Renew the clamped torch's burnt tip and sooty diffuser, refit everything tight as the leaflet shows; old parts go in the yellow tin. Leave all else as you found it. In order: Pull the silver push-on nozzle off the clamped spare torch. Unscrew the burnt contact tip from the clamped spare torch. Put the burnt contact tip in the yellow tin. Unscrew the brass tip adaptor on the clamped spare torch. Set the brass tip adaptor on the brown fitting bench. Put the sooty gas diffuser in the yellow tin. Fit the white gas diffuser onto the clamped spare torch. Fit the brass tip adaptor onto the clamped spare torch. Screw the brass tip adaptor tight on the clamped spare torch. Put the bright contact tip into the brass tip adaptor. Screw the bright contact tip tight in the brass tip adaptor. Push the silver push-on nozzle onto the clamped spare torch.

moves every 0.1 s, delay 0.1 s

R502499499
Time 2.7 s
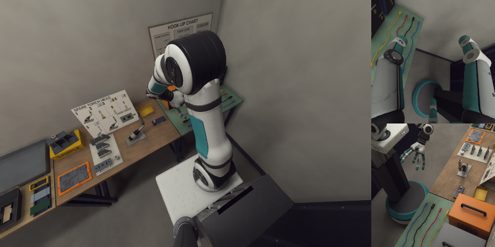C556 R505646386573564524508527404158t500410647i585472647m553573647r447573647l415472647e503536311

B504500500
B513500500
B525500500
B534500500
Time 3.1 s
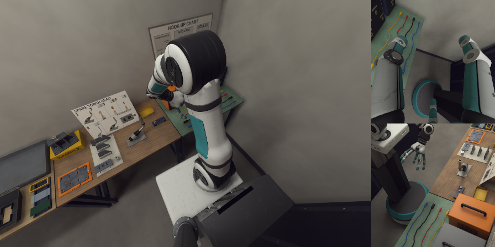C556 R505645386573564524508527404158t500410647i585472647m553573647r447573647l415472647e502535312

B538500500
R500501502 B537500500
B532500500
B522500500
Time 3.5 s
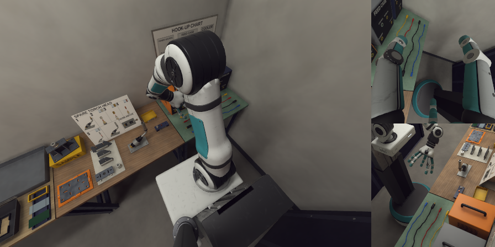C556 R505646385573564524508527404158t500410647i585472647m553573647r447573647l415472647e504536310

R503498497
hold
hold
hold
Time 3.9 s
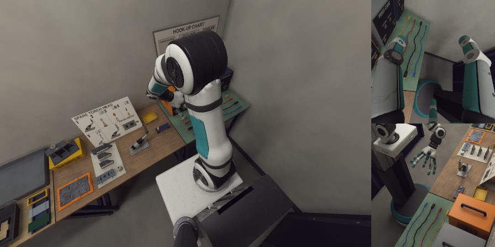C556 R505645385573564524508527404158t500410647i585472647m553573647r447573647l415472647e503535310

hold
hold
hold
hold
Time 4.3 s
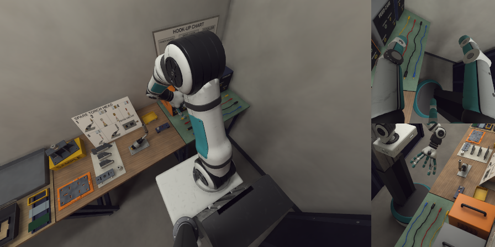C556 R505646386573564524508527404158t500410647i585472647m553573647r447573647l415472647e503536310

hold
hold
hold
Ri505499498l495499498
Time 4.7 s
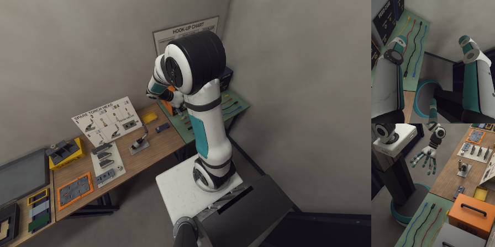C556 R505646386573564524508527404158t500410647i585472647m553573647r447573647l415472647e503536311

Ri513496493l487496493
Ri519494489l481494489
Ri518494489l482494489
Ri512496491l488496491
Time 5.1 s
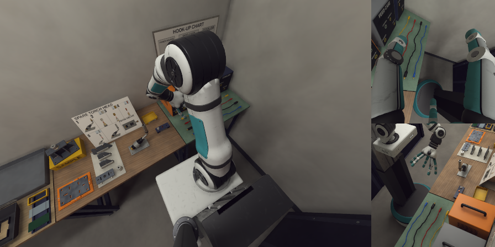C556 R505646386573564524508527404158t500410647i603467637m553573647r447573647l397467637e503536311

Ri510497492l490497492
Ri504498496l496498496
hold
R501498499501500502500t500502500i503499497m499499500r501499500l497499497
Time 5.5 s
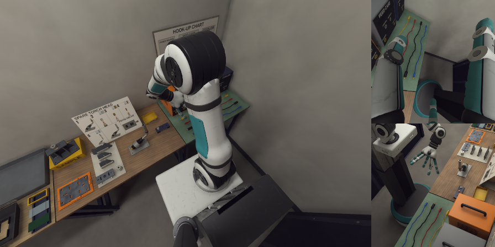C556 R505646386573564524508527404158t500410647i611464631m553573647r447573647l389464631e503536311

R500490499504502512500t500505500m497496500r503496500
R497481498507505524500t500508500i501500499m495493500r505493500l499500499
R491477495510509533500t500510500m494492500r506492500
R483479494511513538500t500510500m494492500r506492500
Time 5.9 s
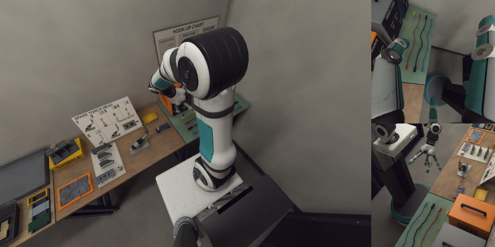C556 R503641385557578526495534406149t500417647i613463629m549567647r451567647l387463629e510532303

R477483495510516539500t500508500m494492500r506492500
R474488495508520538500t500506500m494491500r506491500
R472492495506524537500t500505500m494491500r506491500
R471495494503526535500t500506500m494491500r506491500
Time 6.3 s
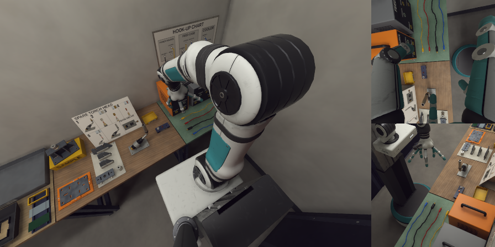C556 R491635383515594529451533419125t500428647i613463629m541557647r459557647l387463629e522528286

R469497493500530531500t500507500m494491500r506491500
R467500493497534527500t500508500m493491500r507491500
R464502493495537522500t500508500m493491500r507491500
R464505493493539518500t500508500m493491500r507491500
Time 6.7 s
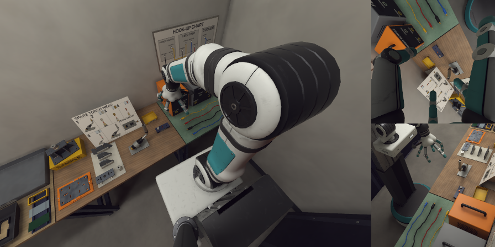C556 R474634380486594530409499460099t500438647i613463629m532545647r468545647l387463629e524527282

R464507492491539516500t500508500m493491500r507491500
R464508493491539516500t500508500m493491500r507490500
R465510493491540515500t500509500m493490500r507490500
R466512492490540515500t500510500m496494500r503495500
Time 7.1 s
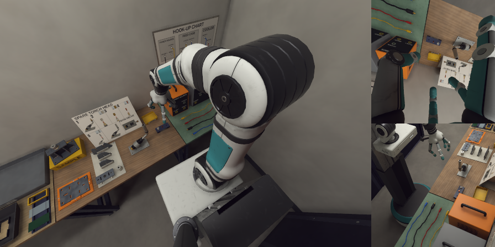C556 R460637377482594528403478511077t500446647i613463629m525535647r475535647l387463629e522528286

R468513493491538513500t500510500m497495500r503495500
R470515493491537510500t500511500m497496500r503496500
R470519494491537509500t500511500
R470523494491537509500t500508498i499500501m495493498r505494498l501500501
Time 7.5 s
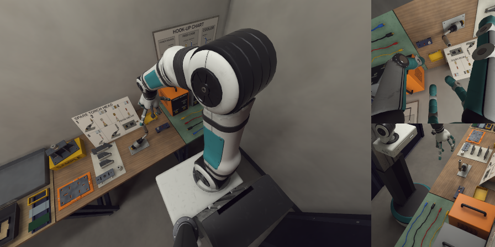C556 R445644374481595526430468565059t500460647i613463629m521529647r479529647l387463629e515529293

R472529494490537510500t500502500i501500500m500500499r501500500l499500500
R477536495490536512500t500502499m500499499r501499499
R484537496492530512500t500501501m502503501r498502501
R493531498495522509500t500501500r499501500
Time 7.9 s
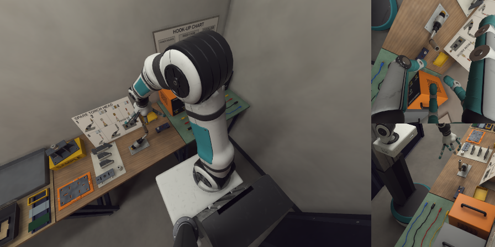C556 R433660372480595523484474595051t500465646i612464630m520527646r481527646l388464630e502534304

R499519499497513506500
R502508499
hold
hold
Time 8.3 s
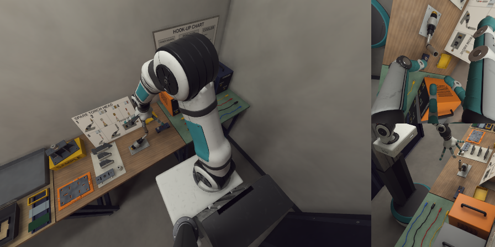C556 R432666372478595523496476597053t500466646i612464630m520528647r480527646l388464630e499535306

hold
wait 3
R502498499
hold
R502498499
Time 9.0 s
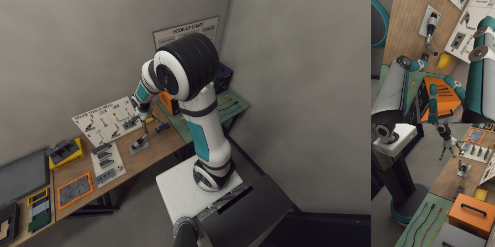C556 R432665372477595523496476597053t500466646i612464630m520528647r480527646l388464630e499535306

hold
hold
R493501502499497498500
R483506505497493495500
R477521506493488489500
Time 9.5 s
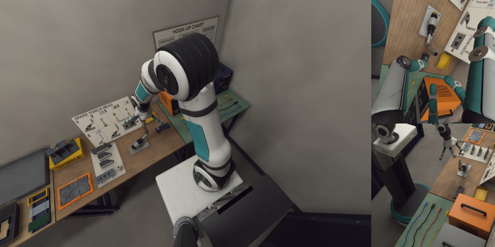C556 R431665372478595522494476597053t500466646i612464630m520528647r480527646l388464630e498536307

R477536506490484485500
R485537505489486486500
R494528503489490489500
R501514500493495494500
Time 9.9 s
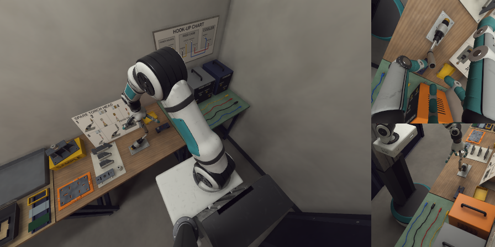C556 R423680374496600504470495595053t500466646i612464630m520528647r480527646l388464630e481551321

hold
hold
hold
hold
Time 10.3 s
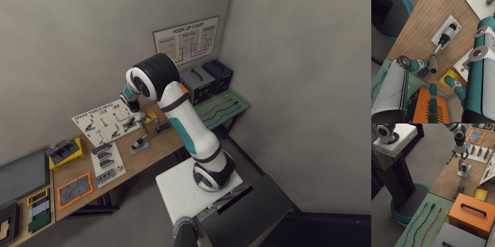C556 R422682374499600500467500595053t500466646i612464630m520528647r480527646l388464630e480552322

hold
R501499500
R501503500t500503500m498497500r502498500
R501512500t500505500m497495500r503496500
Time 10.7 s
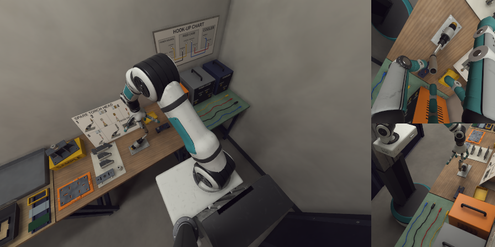C556 R422682374499600500468500595053t500466646i612464630m520528647r480527646l388464630e479552322

R501520501501500499500m497495500
R501523501t500505500m496495500r503496500
R501521500500500500500t500505500m496495500r503496500
R502517499t500505500m496495499r503496500
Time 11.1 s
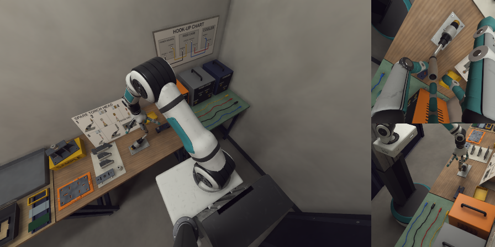C556 R422690374500600500468500595042t500471646i612464630m517523647r483524647l388464630e477556325

R502511499t500505500m496495499r503496500
Rt500505500m497495500r503496500
R501500499t500505500m497496500r503496500
R501499500t500505500m497496500r503496500
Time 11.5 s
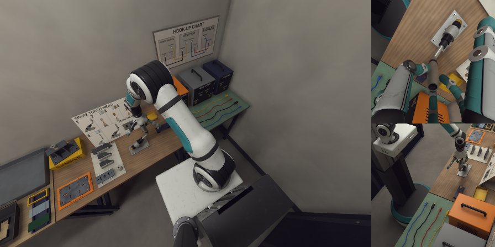C556 R422695374500600500468500595028t500478646i612464630m512517647r487519647l388464630e475559326

Rt500505500m497496500r503496500
Rt500501500m497496500r503496500
Rt500505498m497496498r503496498
Rt500518489i499500501m490487490r509487491l501500501
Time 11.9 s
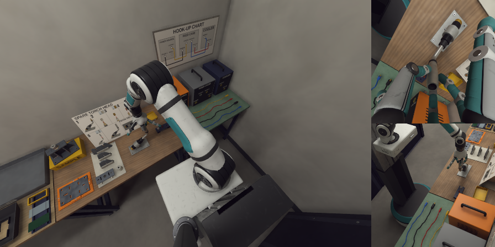C556 R422695374500600500468500595022t500480647i612464630m511514648r489515648l388464630e475559326

Rt500530479i496501504m484478481r515479482l504501504
Rt500533474i493502506m482475477r517476478l507502506
Rt500532475i493502506m483476478r517476479l507502506
Ri494502505m483476479r516476480l506502505
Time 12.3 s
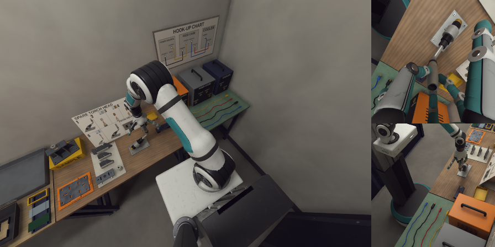C556 R422695374500600500468500595018t500483646i607465634m509513646r490514646l393465634e475559326

Ri494502504l505502504
Rt500531476l504501503
hold
Ri495502503l502501501
Ri493502504
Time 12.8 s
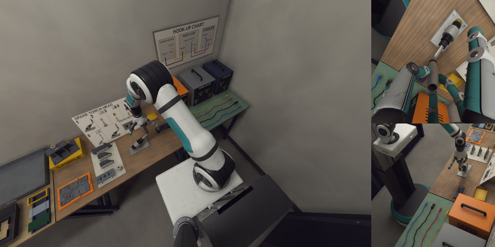C556 R422696374500600500468500595018t500483646i600468639m509513646r490514646l399467639e475559326

R502497500
Ri495502503m484475479l504501502
Ri496501502l505501503
Rl506502503
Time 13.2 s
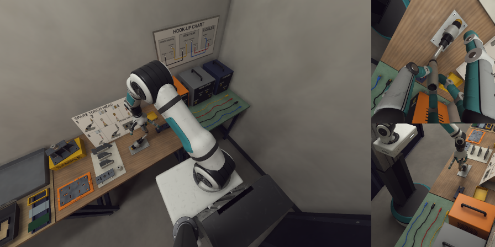C556 R422695374500600500468500595018t500483646i593470643m509513646r490514646l401468640e475559326

hold
R501496499i498501501l504501502
R501485499l504501502
R502471499
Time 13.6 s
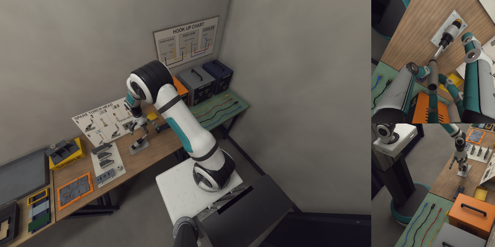C556 R422695374500600500468500595018t500483646i591470645m509513646r490514646l407470644e475559326

R501454500
R502449499
R502456498501500501500
R504468496503500503500
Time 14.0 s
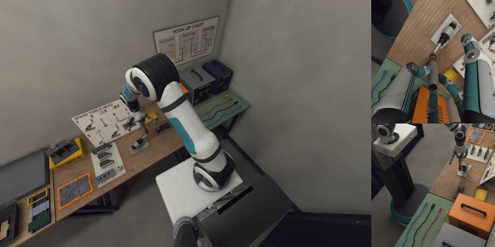C556 R422677374500600501468499595018t500483646i590471645m509513646r490514646l410471645e482549320

R509489488506500507500
R515508479509500511500
R519526472511500513500
R520538471510500512500
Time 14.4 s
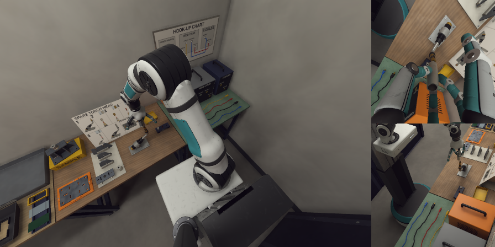C556 R426675368487599511469485594018t500483646i590471645m509513646r490514646l411471645e489541312

R517546474504500505500
R514550479497500498500
R511552484494500494500
R509553487494500493500
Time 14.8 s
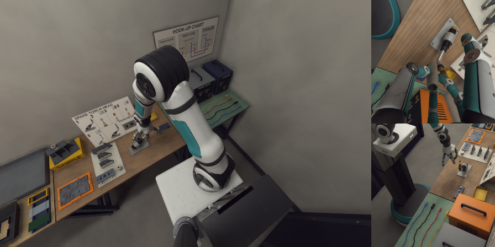C556 R432696358483598514469481593018t500483646i590471645m509513646r490514646l411471645e481548317

R508553489493500492500
R506553492492500491500
R504551495493500492500
R503548497495500494500
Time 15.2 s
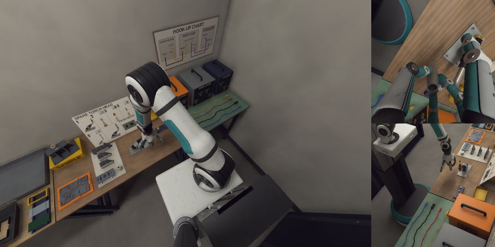C556 R434716354494600505468494594018t500483646i590471645m509513646r490514646l411471645e471561325

R502537498
R502525499
R502512500500500500500
hold
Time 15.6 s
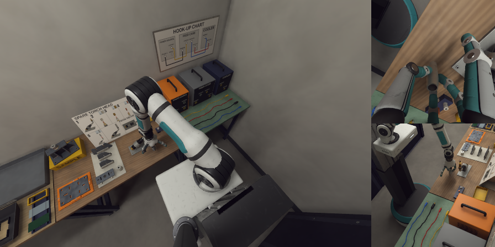C556 R435734353500600500468500595018t500483646i590471645m509513646r490514646l411471645e464575330

R501499500
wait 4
R500499500m484474478r515475480
hold
hold
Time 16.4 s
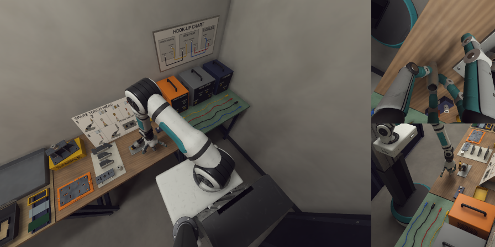C556 R435735353500600500468500595018t500483646i590471645m510513646r490514646l411471645e463577331

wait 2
R501500499
R501502499
R501502500
R501501500
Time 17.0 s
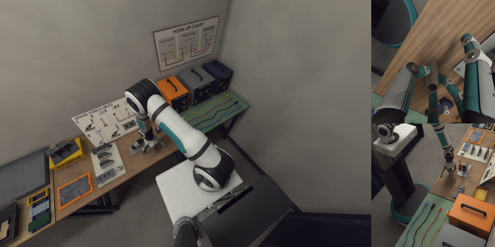C556 R435736353500600500468500595018t500483646i590471645m510513646r490514646l411471645e463578331

R502501500
R502502499
R501502499
R501502500
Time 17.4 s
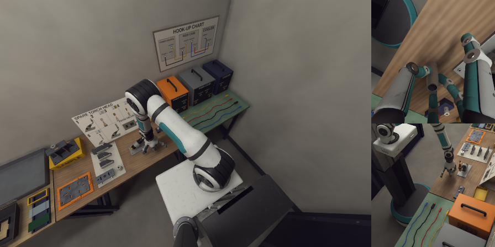C556 R435737353500600500468500595018t500483646i590471645m509513646r490514646l411471645e462578331

R502499500
hold
hold
R501499499
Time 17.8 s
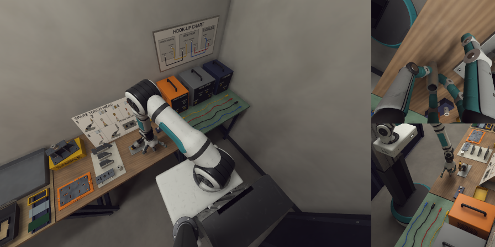C556 R435737353500600500468500595018t500483646i590471645m509513646r490514646l411471645e463578331

hold
hold
Rt500521486m490482487r510483488
Rt500505498m497495498r503496498
Rt500499500m500501500r500501500
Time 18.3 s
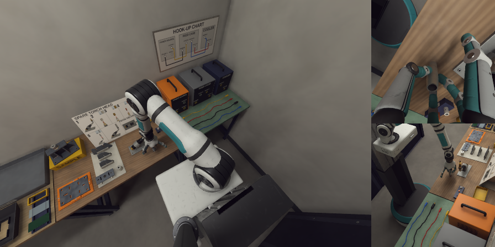C556 R435737353500600500468500595018t500482646i590471645m510513646r490514646l411471645e463578331

hold
Rt500500499m500500499r500500499
Rt500500499m501500499r500500499
Rt500497499m502502499r498502499
Rt500492500i510497495m506508500r495507500l490497495
Rt500491500i513496492r494507500l485495491
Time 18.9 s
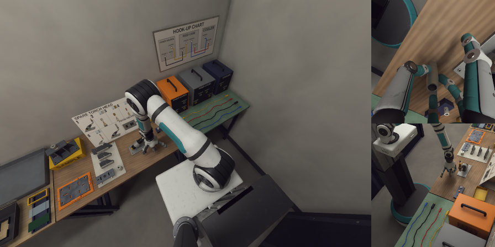C556 R435737353500600500468500595025t500478645i590471645m512516646r488517646l410471645e463578331

R501497500t500495501i516495489r496505501
R501486500t500499501i514495489m501502501r499502501l489497492
R501473500501500500500i511496492r500500501l490497492
R501458500502500502500l492497493
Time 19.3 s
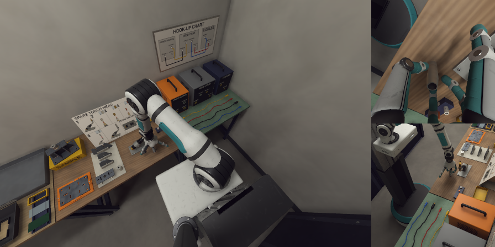C556 R435733353500600500468500595040t500472647i608465633m516522647r484523646l394466635e464574329

R501449499503500504500i503499497
R500444501505500508500
R498444502507501510500i502499498l498500499
R496445505507506510500i504499496l499500499
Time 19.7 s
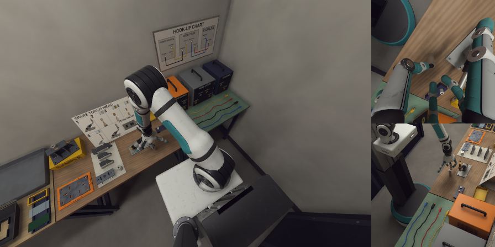C556 R434711354491599507468491594039t500472647i610464632m516522647r484522647l388463630e475554321

R493447509505513509500i504499496
R490450517501522508500i502499498l500500499
R487455524497529506500i503499497l498499498
R483467533492530499500i502499498l498499498
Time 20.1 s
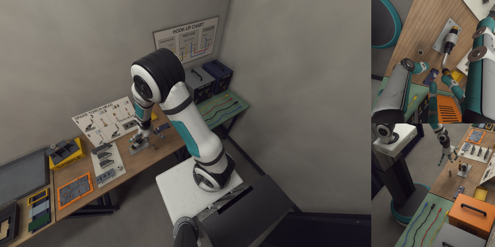C556 R430692358482597515488483598039t500472647i611464631m516522647r484522647l390464632e484545314

R481481537487527491500
R484495531487519489500l497499497
R490504520490511490500
R497504509495505494500
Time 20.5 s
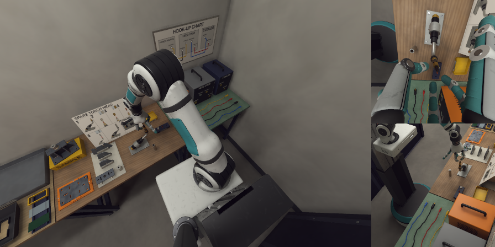C556 R423683372495600505526497597039t500472647i613463629m516522647r484522647l390464632e482549320

hold
hold
hold
hold
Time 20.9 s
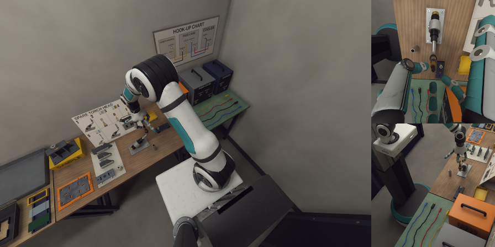C556 R422684374500600500530500595039t500472647i613463629m516522647r484522647l389464631e479553323

hold
hold
R501508500500490501500t500502500m499498500r501498500
R500517500500481501500t500505500m497495500r503496500
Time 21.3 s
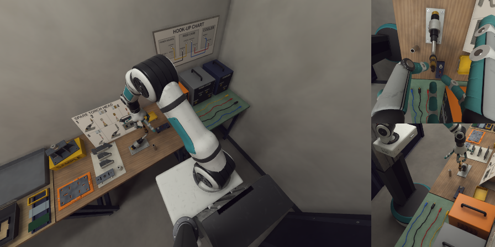C556 R422684374500600500530499595039t500472647i613463629m516522647r484522647l389464631e479553323

R500522500500477500500t500505500r503496500
R501521500500478500500t500505500m497495500r503496500
R502518500500486500500t500505500m496495500r503495500
R502513500500495500500t500505500m496495500r503495500
